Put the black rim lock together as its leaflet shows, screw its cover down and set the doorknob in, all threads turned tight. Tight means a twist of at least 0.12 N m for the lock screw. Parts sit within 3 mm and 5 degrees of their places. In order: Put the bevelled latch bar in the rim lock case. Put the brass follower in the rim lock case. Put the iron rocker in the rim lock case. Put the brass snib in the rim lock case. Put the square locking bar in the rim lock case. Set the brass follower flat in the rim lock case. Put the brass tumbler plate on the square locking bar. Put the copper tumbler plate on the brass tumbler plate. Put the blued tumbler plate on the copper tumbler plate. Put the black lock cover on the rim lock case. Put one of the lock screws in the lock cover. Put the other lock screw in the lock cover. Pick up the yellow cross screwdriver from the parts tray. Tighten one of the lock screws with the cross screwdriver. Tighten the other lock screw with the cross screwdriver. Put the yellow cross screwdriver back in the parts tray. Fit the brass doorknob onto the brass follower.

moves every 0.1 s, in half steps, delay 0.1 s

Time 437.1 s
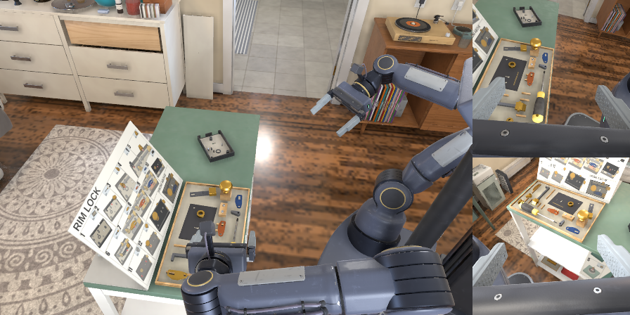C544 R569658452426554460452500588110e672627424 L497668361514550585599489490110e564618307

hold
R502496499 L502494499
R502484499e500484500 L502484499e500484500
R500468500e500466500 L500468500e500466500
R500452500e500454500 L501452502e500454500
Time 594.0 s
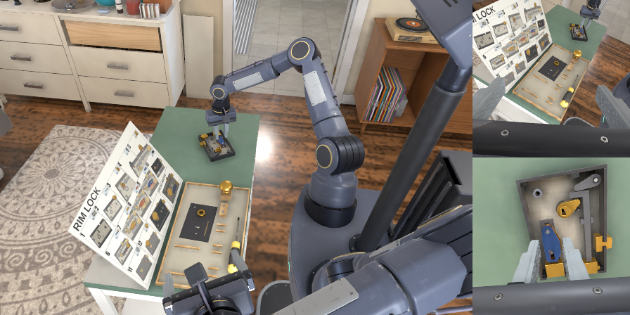C544 R491726514500600500404500470027e558630503 L487641327479550584594489531110e570591305

R514474464500514500500
R508484481500506500500
hold
hold
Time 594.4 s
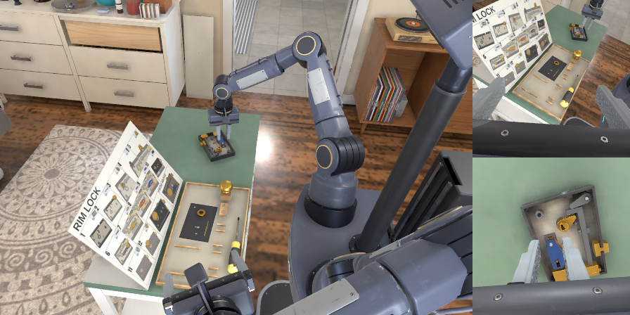C544 R493722508500600501402500480027e561624500 L487641327479550584594489531110e570591305

hold
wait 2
R501486488498500500509
R497472472
R492468445496500498500
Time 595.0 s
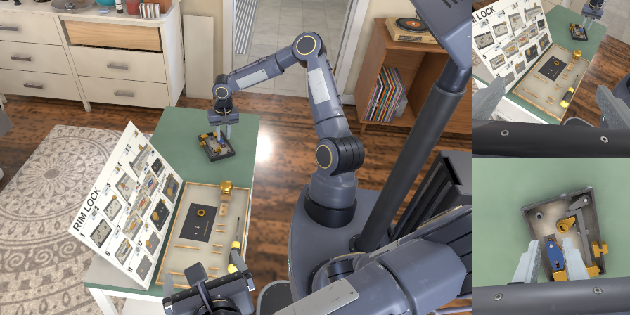C544 R493720506500600499402500480027e561624500 L487641327479550584594489531110e570591305

R485470417494500499500
R480476392490500497500e478490486
R478482380488500497500e473496489
R478490372488500497500e464500488
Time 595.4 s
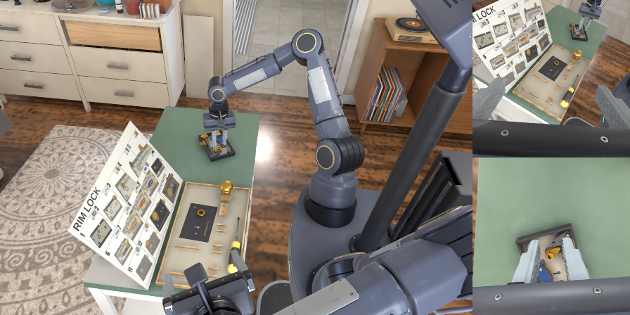C544 R489715488501600494402500480027e558620496 L487641327479550584594489531110e570591305

R475494368488500499500e456504483
R475498368488500497500e450510484
R477504370488500497500e444514482
R475508370488500497500e437518481
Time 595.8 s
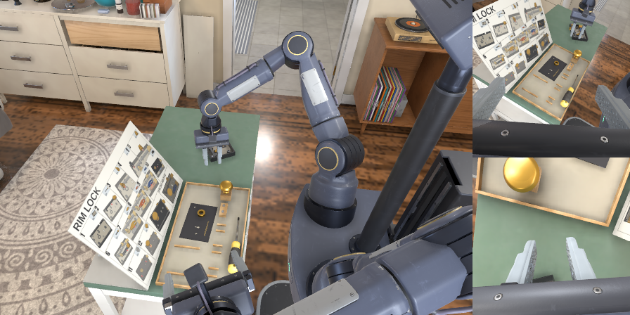C544 R484714462503599486402500480036e550621493 L487641327479550584594489531110e570591305

R477514370488500499500e433524477
R476522372490500499500e428530472
R478530378490500499500e426534468
R483538403490500499500e437536473
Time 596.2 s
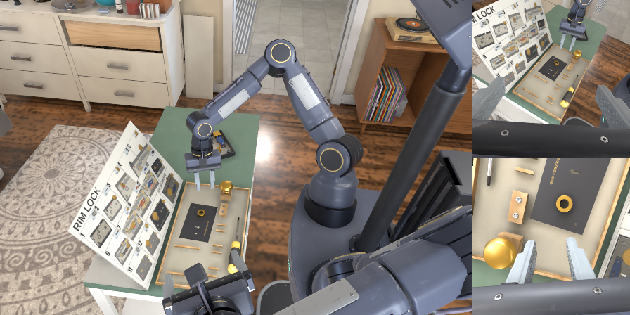C544 R478719432505597478402500480036e532627486 L487641327479550584594489531110e570591305

R489540435e452534481
R494536468496500500500e471526489
R499524490e485516496
R502514500
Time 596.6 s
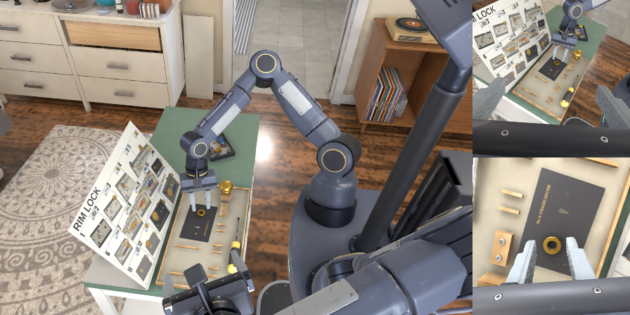C544 R476726423505597475402500480036e525632484 L487641326479550584594489531110e570591305

hold
R502500502
hold
hold
hold
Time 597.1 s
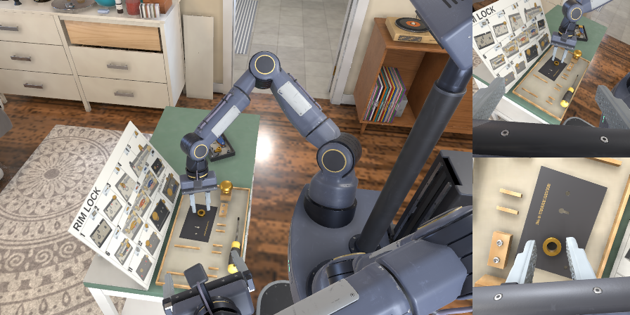C544 R476727423505597475402500480036e525633484 L487641326479550584594489531110e570591305

hold
R502500502
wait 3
R502506502
R502514502
R502522502
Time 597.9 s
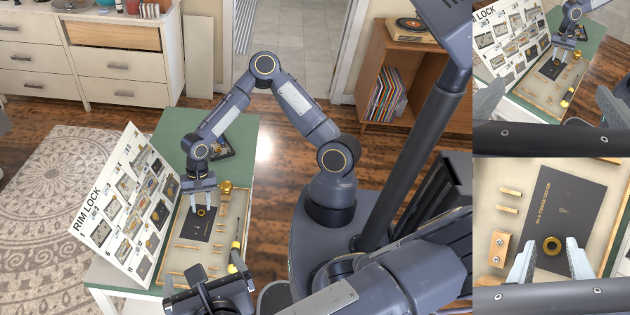C544 R476728424505597475402500480036e525633484 L487641326479550584594489531110e570591305

R502524500
R502520500
R502516500
R502510500
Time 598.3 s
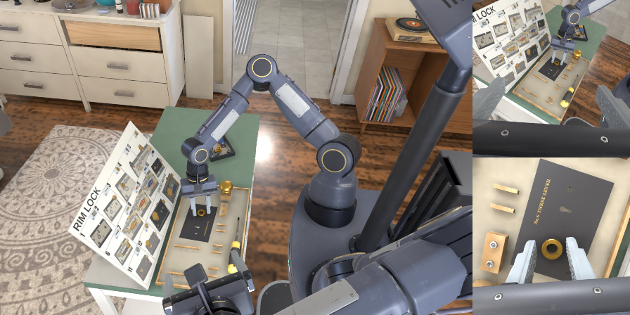C544 R476733424505597474402500480036e523635484 L487641326479550584594489531110e570591305

R502506500
R500502500
hold
hold
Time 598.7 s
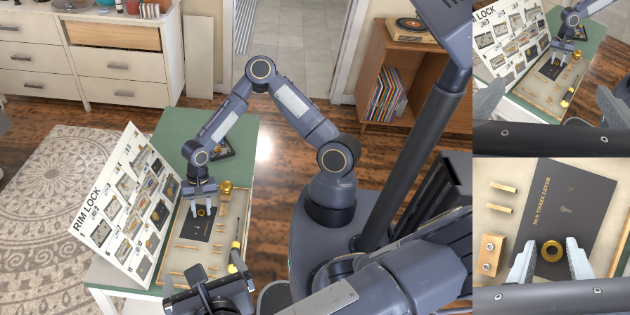C544 R476734424505597475402500480036e522636483 L487641326479550584594489531110e570591305

R502498502500500500464
hold
hold
hold
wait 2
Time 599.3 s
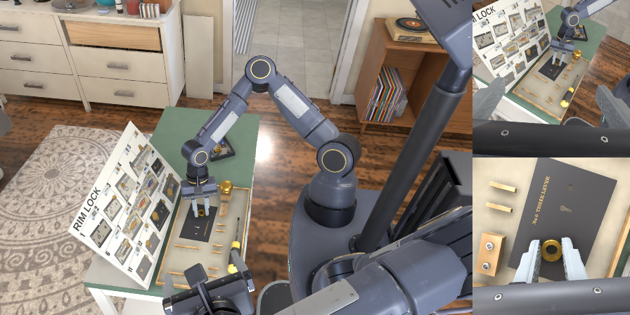C544 R476734424505597475402500480024e522636484 L487641326479550584594489531110e570591305

R502498500
R502492500
R502486500
hold
hold
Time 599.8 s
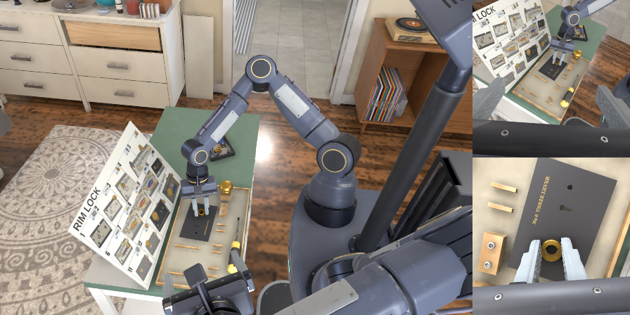C544 R476733424505597475402500480024e523636483 L487641327479550584594489531110e570591305

R502496500
hold
R502492500
R502482500
R502466500e511490505
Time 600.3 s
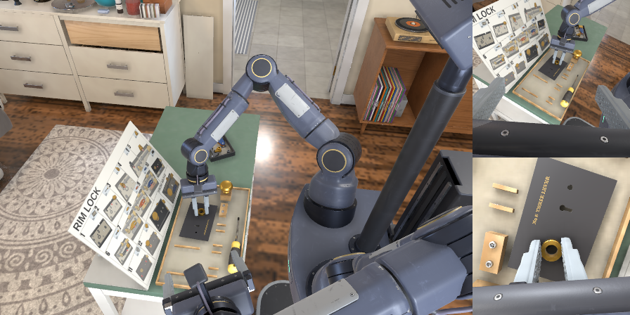C544 R476732424505597475402500480024e523635483 L487641327479550584594489531110e570591305

R502442500e519478504
R503422508500506500500e530462503
R506416540506534495500e548440501
R513424577513568490500e566426499
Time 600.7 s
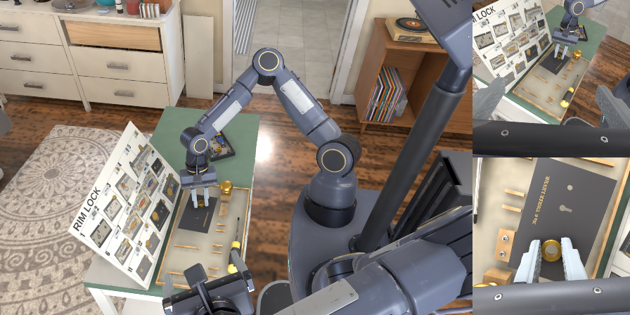C544 R476720425505597475401500483024e527630484 L487641326479550584594489531110e570591305

R516446607517592490500e574428496
R519472617517602492500e568442492
R518488623517608494500e559452491
R518496623516610496500e549460488
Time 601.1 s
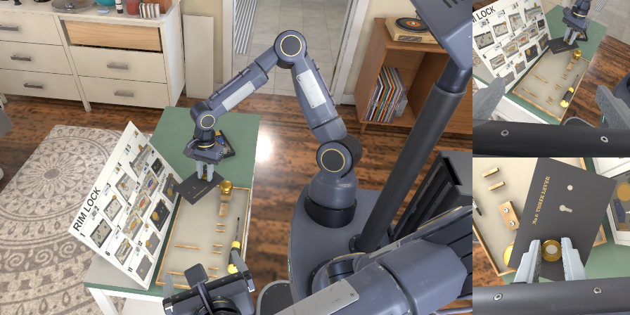C544 R479711447498599486412505548024e541616483 L487641327479550584594489531110e570591305

R518502623514612502500e543466489
R519506619511608505500e530466477
R517508595507584507500e510466461
R512508571505564508500e492466443
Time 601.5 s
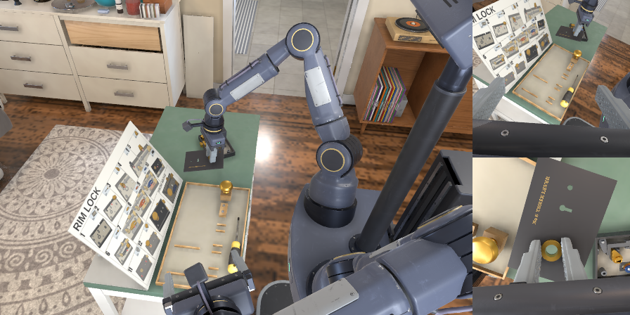C544 R483712471492600499470499596024e550608480 L487641327479550584594489531110e570591305

R508508553505550506500e478470434
R508504551505548506500e473476435
R511510561505554508500e465484438
R512518575503566512500e455496443
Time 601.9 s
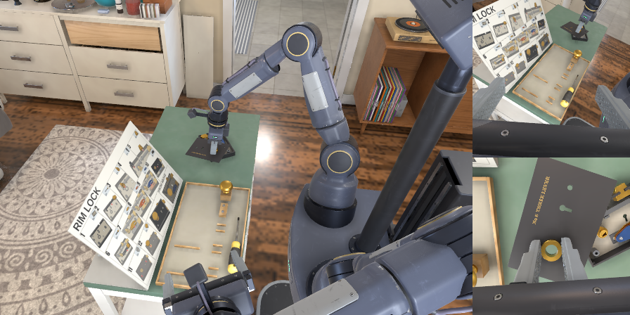C544 R484714483488599505508496600024e547602468 L487641327479550584594489531110e570591305

R514524587504576516500e446508448
R514530587504572516500e444520464
R515540581504568516500e442530482
R513544559501550512500e449534496
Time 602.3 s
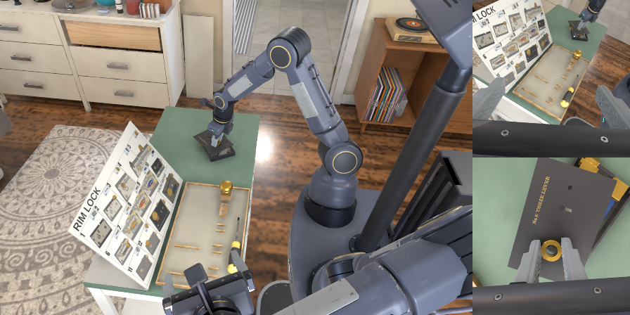C544 R487720500483598514556498583024e537603458 L487641327479550584594489531110e570591305

R508538531501528508500e462530502
R503530512e474522501
R502520504
R502508500
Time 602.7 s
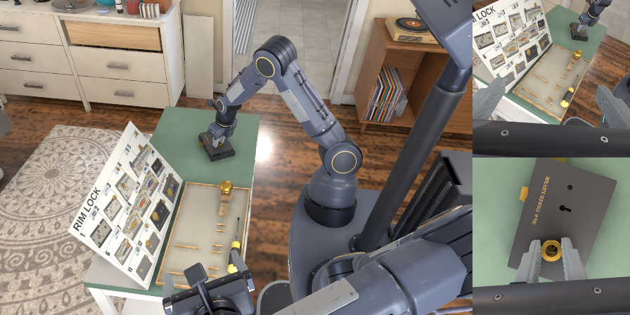C544 R487728506481597518570501571024e529609458 L487641327479550584594489531110e570591305

hold
hold
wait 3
R504498500502502500500
R504500498
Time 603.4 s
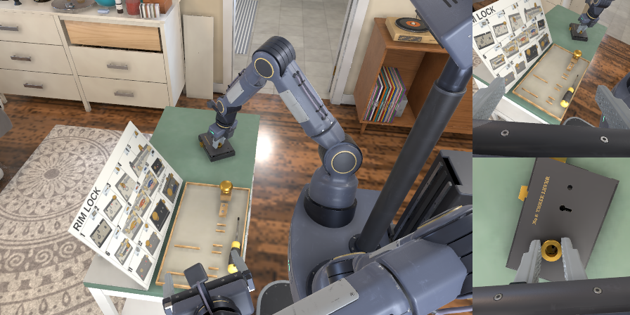C544 R487729506481597517570500572024e528610459 L487641327479550584594489531110e570591305

R504502498e491504491
R502502500e491506491
R502502500e491506493
R500504500e491506495
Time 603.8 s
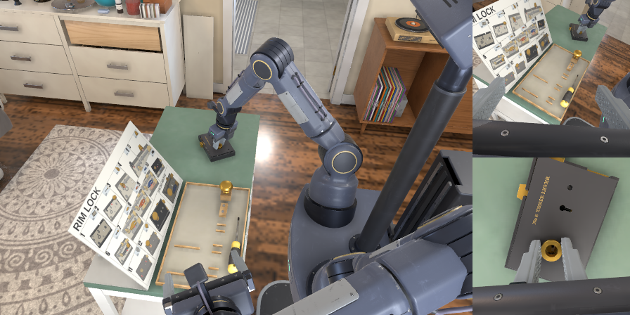C544 R488730506482597518571500571024e526610457 L487641327479550584594489531110e570591305

R502504500e489506495
R502498500
hold
hold
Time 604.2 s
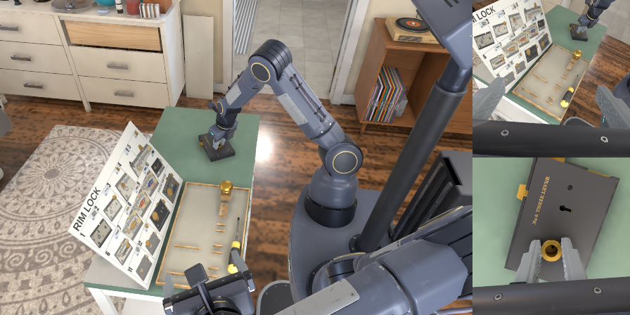C544 R488730506482597518571500571024e525611456 L487641326479550584594489531110e570591305

hold
hold
hold
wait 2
R500498500500498502500
